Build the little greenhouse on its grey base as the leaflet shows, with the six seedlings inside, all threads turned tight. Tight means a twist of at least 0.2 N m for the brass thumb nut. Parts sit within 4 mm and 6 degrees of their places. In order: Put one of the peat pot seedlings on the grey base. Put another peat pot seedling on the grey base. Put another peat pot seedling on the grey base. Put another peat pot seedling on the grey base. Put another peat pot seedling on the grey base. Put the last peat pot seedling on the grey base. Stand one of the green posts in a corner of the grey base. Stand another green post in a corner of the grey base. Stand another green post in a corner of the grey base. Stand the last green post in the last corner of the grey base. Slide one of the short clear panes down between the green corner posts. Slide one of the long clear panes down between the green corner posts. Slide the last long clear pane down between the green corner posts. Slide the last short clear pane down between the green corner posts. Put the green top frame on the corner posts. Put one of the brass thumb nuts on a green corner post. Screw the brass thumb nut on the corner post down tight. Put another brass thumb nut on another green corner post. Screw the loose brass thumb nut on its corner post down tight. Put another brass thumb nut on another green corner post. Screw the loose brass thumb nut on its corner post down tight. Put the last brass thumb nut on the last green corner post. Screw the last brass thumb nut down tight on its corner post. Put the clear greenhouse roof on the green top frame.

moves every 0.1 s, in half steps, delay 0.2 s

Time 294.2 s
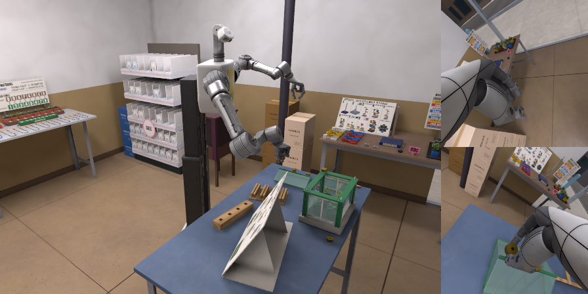C522 R593681647500600500582500557010t516532634i517568635m507549568r489547560e523621559 L637617779500600500400500501018t516466634i526432635m507432635r489456571e545561840

R534456378498554499500t501514496
R531458376498558499500t501514496e468468470
R526462376498558499500t501514496
R522464376498558499500t501514496
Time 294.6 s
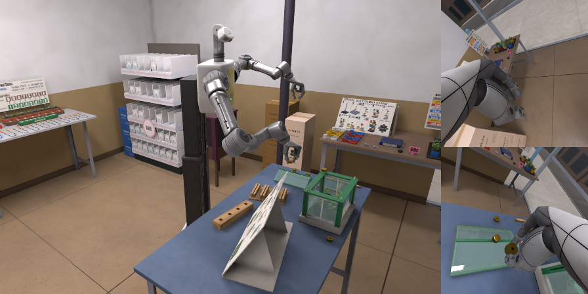C522 R600672625500600500597500526010t516532634i517568635m507549568r489547560e515614552 L637617779500600499400500501018t516466634i526432635m507432635r489456571e545561840

R515466377498558499500t501514496
R509466379498560499500t501514496e480474483
R505466378497560501500t501514496
R499466380497558501500t501514496
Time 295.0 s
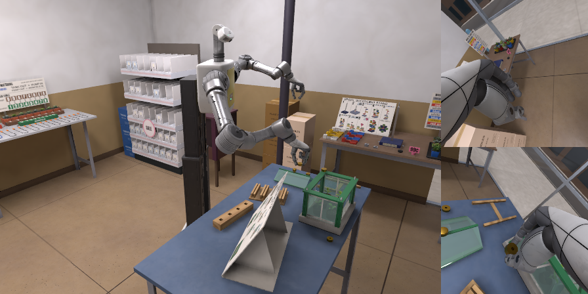C522 R604664598500600500598500482010t516532634i517568635m507549568r489547560e508608547 L637617779500600500400500501018t516466634i526432635m507432635r489456571e545561840

R494468382500558500500t501514496
R488470385498558499500t501514496e488478489
R482474384497560501500t502514496e492476489
R477478389497558501500
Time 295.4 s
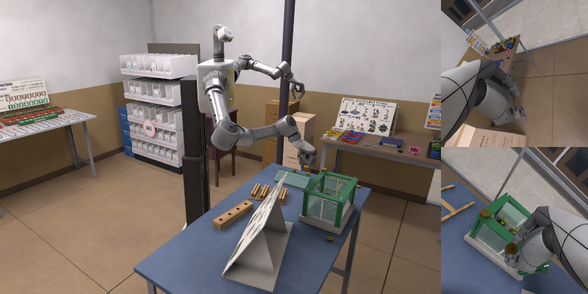C522 R604657573500600501582500442010t516532634i517568635m507549568r489547560e504602544 L637617779500600500400500501018t516466634i526432635m507432635r489456571e545561840

R474484398497554501500
R475494415499546502500
R480510440499532502500
R487526464497518501500
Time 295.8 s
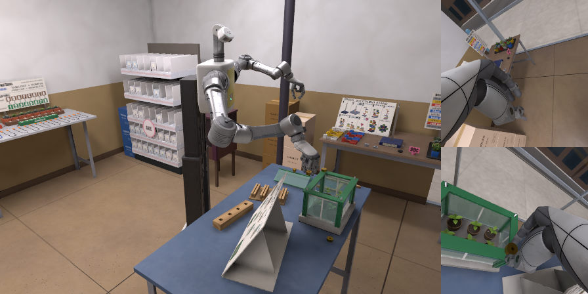C522 R600653550500600501552500415010t516532634i517568635m507549568r489547560e501599542 L637617779500600500400500501018t516466634i526432635m507432635r489456571e545561840

R493528483497510501500
hold
hold
hold
